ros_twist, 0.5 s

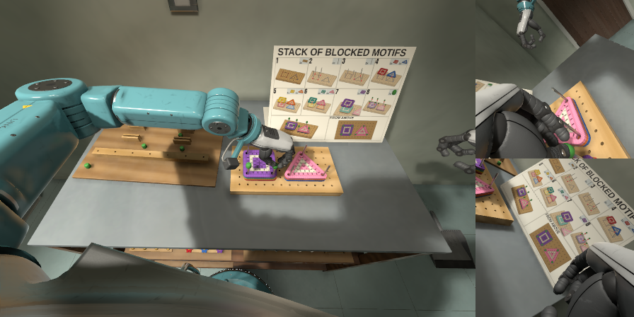R 556 -452 122, 8 9 -99, 71 69 12, 9, tips 18 30 107, 18 64 107, 7 43 74. L 449 -15 108, 6 -13 -99, -36 92 -15, 4, tips 16 -41 121, 24 -58 124, 6 -62 125. Base. Head 14 55. Camera 158 17 521, 56 14 -82, 24 -97 0

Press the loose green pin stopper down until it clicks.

right_twist: {linear: {x: 0.000, y: 0.000, z: 0.000}, angular: {x: 0.00, y: 0.00, z: 0.00}}
right_gripper: {position: 0.009}
right_thumb: {thumb_x: 0.000, thumb_y: 0.000, thumb_z: 0.000}
right_index: {index_x: 0.000, index_y: 0.000, index_z: 0.000}
right_middle: {middle_x: 0.000, middle_y: 0.000, middle_z: 0.000}
left_twist: {linear: {x: 0.000, y: 0.000, z: 0.000}, angular: {x: 0.00, y: 0.00, z: 0.00}}
left_gripper: {position: 0.026}
left_thumb: {thumb_x: -0.002, thumb_y: 0.023, thumb_z: 0.004}
left_index: {index_x: 0.000, index_y: -0.006, index_z: 0.002}
left_middle: {middle_x: 0.000, middle_y: 0.000, middle_z: 0.000}
cmd_vel: {linear: {x: 0.000, y: 0.000}, angular: {z: 0.000}}
head: {pan: 0.00, tilt: 0.00}
